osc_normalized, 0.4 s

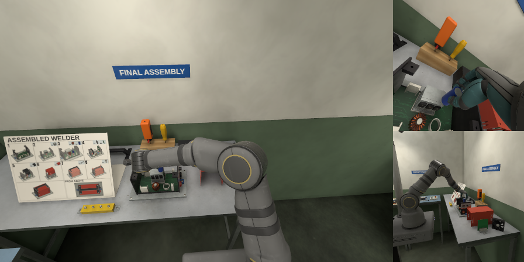R 491 287 146, 13 7 -99, 93 -35 10, 18, tips 13 23 105, 17 53 105, 4 54 105. Base. Camera 25 154 713, 77 -5 -64, -7 -100 0

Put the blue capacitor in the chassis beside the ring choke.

[-0.127, -0.064, -0.260, -0.002, -0.004, -0.022, 0.93, 0.000, 0.000, 0.000, 0.000, 0.000, 0.000, 0.000, 0.000, 0.000, 0.000, 0.000, 0.000]
